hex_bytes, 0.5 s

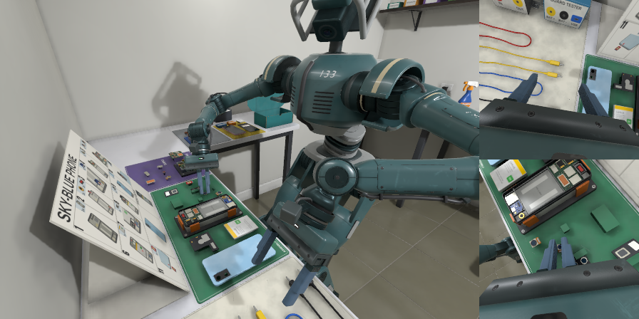R -127 436 645, 11 82 -57, -98 0 -19, 10. L 51 371 273, -49 83 -28, -51 -1 86, 81. Base. Camera 454, -1 45 89, 100 2 0

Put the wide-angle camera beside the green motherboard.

AB48788098C88096E2EC6800800800800800800437800800800
